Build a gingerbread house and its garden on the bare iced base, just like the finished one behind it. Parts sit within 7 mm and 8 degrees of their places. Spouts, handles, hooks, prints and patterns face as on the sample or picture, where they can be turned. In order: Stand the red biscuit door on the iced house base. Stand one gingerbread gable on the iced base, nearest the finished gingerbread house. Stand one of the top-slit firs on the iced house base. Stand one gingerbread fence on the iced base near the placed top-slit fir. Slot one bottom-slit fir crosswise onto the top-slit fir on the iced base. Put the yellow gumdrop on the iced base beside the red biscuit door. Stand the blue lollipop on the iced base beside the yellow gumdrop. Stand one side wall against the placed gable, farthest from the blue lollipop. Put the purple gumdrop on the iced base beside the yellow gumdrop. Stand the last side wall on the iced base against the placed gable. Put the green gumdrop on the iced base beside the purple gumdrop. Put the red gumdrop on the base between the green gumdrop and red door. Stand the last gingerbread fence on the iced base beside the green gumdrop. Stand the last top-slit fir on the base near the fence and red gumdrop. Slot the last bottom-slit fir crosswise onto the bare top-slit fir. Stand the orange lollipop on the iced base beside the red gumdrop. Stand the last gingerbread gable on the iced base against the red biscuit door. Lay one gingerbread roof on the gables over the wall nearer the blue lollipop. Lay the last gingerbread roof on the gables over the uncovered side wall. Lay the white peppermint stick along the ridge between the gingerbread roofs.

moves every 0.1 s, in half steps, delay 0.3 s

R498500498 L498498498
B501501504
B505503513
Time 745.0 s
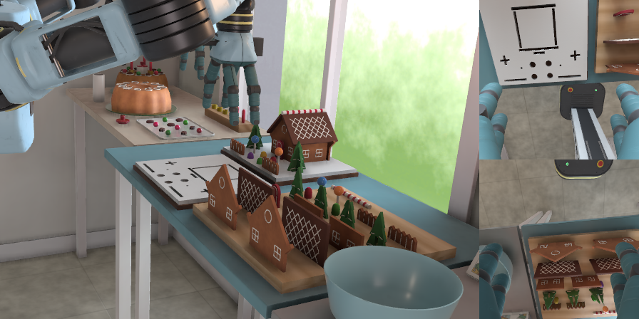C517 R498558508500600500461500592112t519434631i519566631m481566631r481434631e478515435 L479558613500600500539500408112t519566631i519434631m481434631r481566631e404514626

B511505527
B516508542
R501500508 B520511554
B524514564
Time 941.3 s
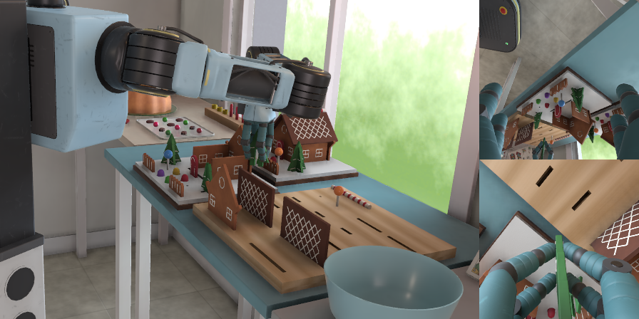C517 R515604599500600500470500405002t519492631i519510631m481509631r481491630e530551523 L401580658542590485534500594112t519566631i519434631m481434631r481566631e322534614

R450488504500450500500
R450490504500450500500
R448490504500450502500
R448492502500452502500
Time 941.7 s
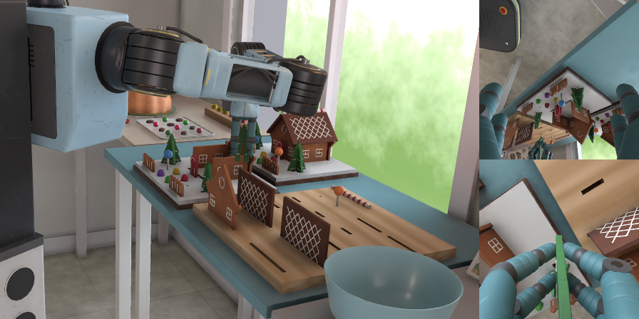C517 R506602600500600500499500400002t519492631i519510631m481509631r481491630e529551526 L401580658542590485534500594112t519566631i519434631m481434631r481566631e322534614

R446492502500454502500
R444498502500460500500
R450510504502472500500
R460522503
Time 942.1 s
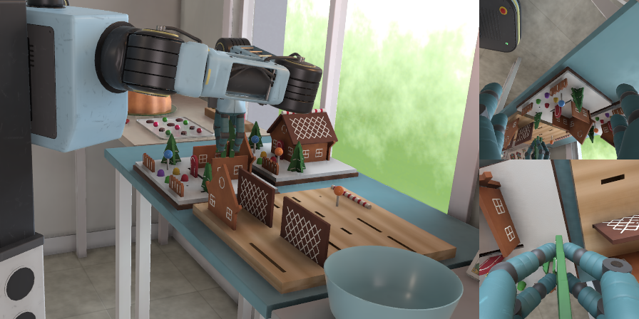C517 R497600601500600500528500404002t519492631i519510631m481509631r481491630e527550530 L401580658542590485534500594112t519566631i519434631m481434631r481566631e322534614

R478522500
hold
hold
hold
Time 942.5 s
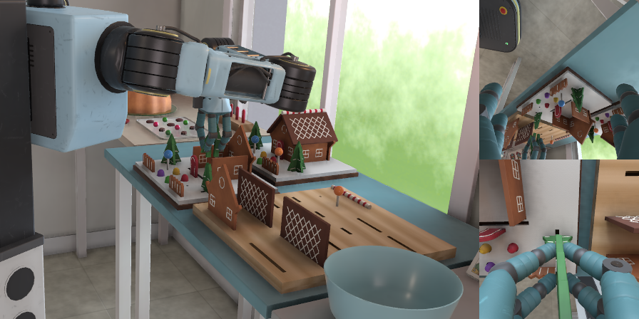C517 R488601602500600500546500411002t519492631i519510631m481509631r481491630e524551534 L401580658542590485534500594112t519566631i519434631m481434631r481566631e322534614

hold
R500498498
hold
R500500498498500498500
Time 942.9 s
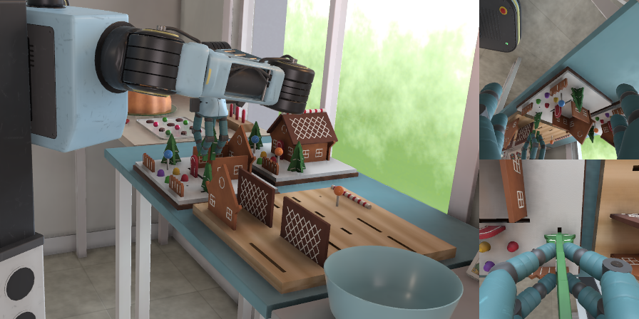C517 R487603602500600500546501411002t519492631i519510631m481509631r481491630e524552534 L401580658542590485534500594112t519566631i519434631m481434631r481566631e322534614

R498500496496498496500
R498502496494498494500
R498502496492498495500
R498504498494500494500
R498506498
R500510498
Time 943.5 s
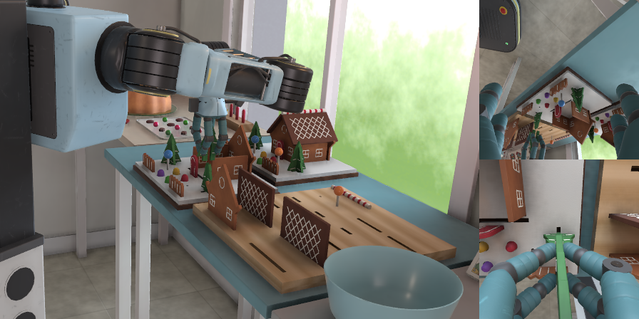C517 R487603602501600498546498411002t519492631i519510631m481509631r481491630e523551535 L401580658542590485534500594112t519566631i519434631m481434631r481566631e322534614

R502512496
R502514496
R500514496
R500514498
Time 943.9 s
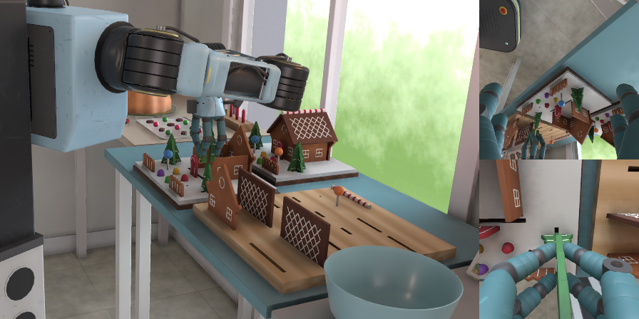C517 R487604602504600495546494412002t519492631i519510631m481509631r481491630e522552537 L401580658542590485534500594112t519566631i519434631m481434631r481566631e322534614

R500512498
R502512498t500508497m500487494
R502512496
R502514496
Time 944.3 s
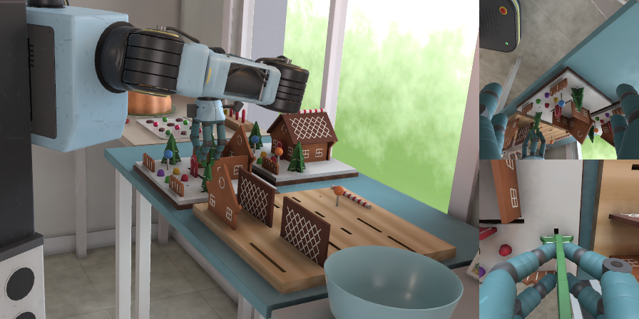C517 R487607602504600495546494412002t519492631i519510631m481509631r481491630e522553537 L401580658542590485534500594112t519566631i519434631m481434631r481566631e322534614

R500512496
R500512498
R500512498
R500514498
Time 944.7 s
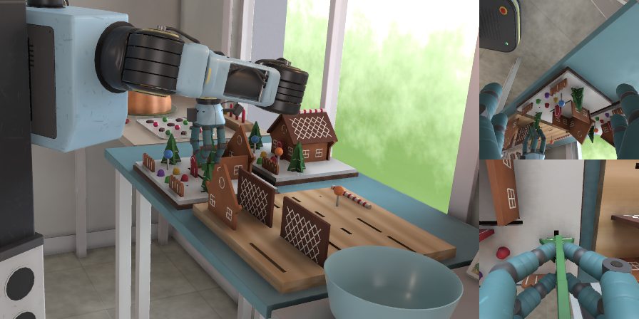C517 R487609602504600495546494412002t519491631i519509631m481509631r481491630e522554537 L401580658542590485534500594112t519566631i519434631m481434631r481566631e322534614

R500514496
R500514496
R502512498
R502512498
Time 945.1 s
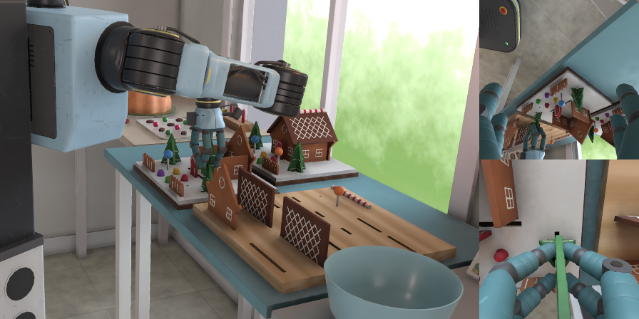C517 R487612602504600495546494412002t519491631i519509631m481509631r481491630e522555537 L401580658542590485534500594112t519566631i519434631m481434631r481566631e322534614

R500512498
R500514496
R500514496
R500512498
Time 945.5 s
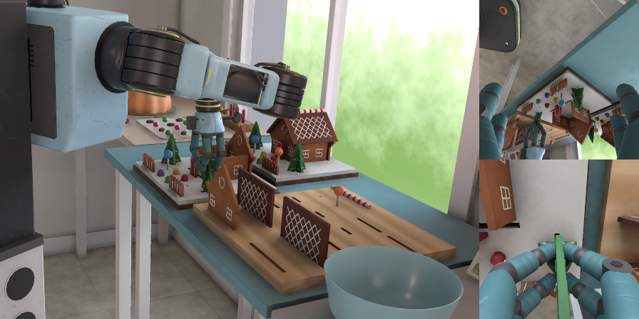C517 R487614602504600495546494412002t519491631i519509631m481509631r481491630e521556537 L401580658542590485534500594112t519566631i519434631m481434631r481566631e322534614

R502512498
R500512498
R500514496
R500512498
